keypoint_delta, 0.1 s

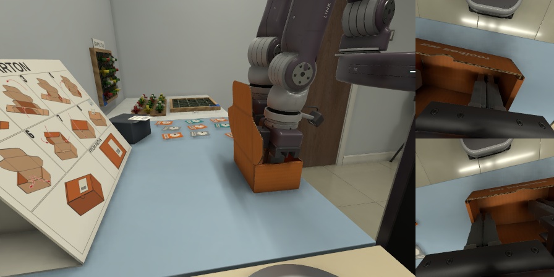R 118 209 534, -6 100 3, 15 4 -99, 5. L 131 243 424, -8 99 6, 15 7 -99, 6. Base. Camera 258, -1 34 94, 100 2 0

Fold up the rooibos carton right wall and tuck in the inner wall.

R499503500499500505501501496 L500507500500500495499499504 B500500500
